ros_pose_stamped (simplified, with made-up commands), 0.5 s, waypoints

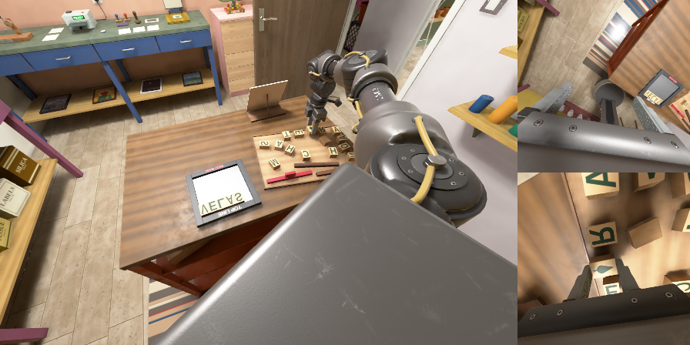R 447 -718 903, 0 0 -100, -86 51 0, 43. L 584 237 1314, 1 0 -100, 0 -100 0, 110. Base. Head -43 53. Camera 88 -51 1489, 45 -41 -79, -68 -73 -1
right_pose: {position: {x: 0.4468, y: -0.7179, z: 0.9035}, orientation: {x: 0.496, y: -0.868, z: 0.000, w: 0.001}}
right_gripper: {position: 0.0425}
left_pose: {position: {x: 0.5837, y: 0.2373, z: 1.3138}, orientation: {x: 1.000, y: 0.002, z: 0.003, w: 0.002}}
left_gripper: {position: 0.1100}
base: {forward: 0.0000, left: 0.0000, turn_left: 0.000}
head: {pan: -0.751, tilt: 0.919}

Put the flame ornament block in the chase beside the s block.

right_pose: {position: {x: 0.4421, y: -0.6826, z: 0.9508}, orientation: {x: 0.504, y: -0.864, z: 0.002, w: 0.000}}
right_gripper: {position: 0.0346}
left_pose: {position: {x: 0.5834, y: 0.2377, z: 1.3139}, orientation: {x: 1.000, y: 0.002, z: 0.003, w: 0.002}}
base: {forward: 0.0000, left: -0.0001, turn_left: 0.000}
